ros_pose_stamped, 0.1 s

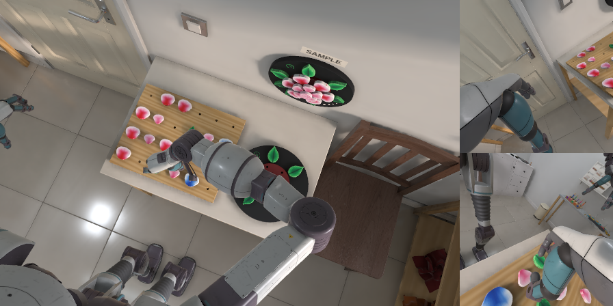R 441 40 64, 1 -2 -100, -46 89 -2, 26, tips 24 26 134, 25 90 136, 9 54 93. L 379 521 236, 1 0 -100, -100 0 -1, 119, tips 22 14 152, 30 -130 154, 6 -130 154. Base. Camera 288 -267 1412, 21 8 -97, 36 -93 0
right_pose: {position: {x: 0.4413, y: 0.0396, z: 0.0641}, orientation: {x: -0.237, y: 0.971, z: -0.011, w: 0.002}}
right_gripper: {position: 0.0257}
right_thumb: {thumb_x: 0.0241, thumb_y: 0.0262, thumb_z: 0.1336}
right_index: {index_x: 0.0247, index_y: 0.0904, index_z: 0.1355}
right_middle: {middle_x: 0.0086, middle_y: 0.0541, middle_z: 0.0931}
left_pose: {position: {x: 0.3793, y: 0.5211, z: 0.2357}, orientation: {x: -0.707, y: 0.707, z: -0.001, w: 0.004}}
left_gripper: {position: 0.1190}
left_thumb: {thumb_x: 0.0215, thumb_y: 0.0136, thumb_z: 0.1519}
left_index: {index_x: 0.0299, index_y: -0.1296, index_z: 0.1536}
left_middle: {middle_x: 0.0058, middle_y: -0.1301, middle_z: 0.1545}
base: {forward: 0.0000, left: 0.0000, turn_left: 0.000}

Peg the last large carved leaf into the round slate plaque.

right_pose: {position: {x: 0.4384, y: 0.0770, z: 0.0549}, orientation: {x: -0.115, y: 0.993, z: 0.003, w: 0.006}}
right_gripper: {position: 0.0262}
right_thumb: {thumb_x: 0.0242, thumb_y: 0.0263, thumb_z: 0.1336}
right_index: {index_x: 0.0247, index_y: 0.0903, index_z: 0.1357}
right_middle: {middle_x: 0.0086, middle_y: 0.0541, middle_z: 0.0932}
left_pose: {position: {x: 0.3792, y: 0.5212, z: 0.2353}, orientation: {x: -0.707, y: 0.707, z: -0.001, w: 0.004}}
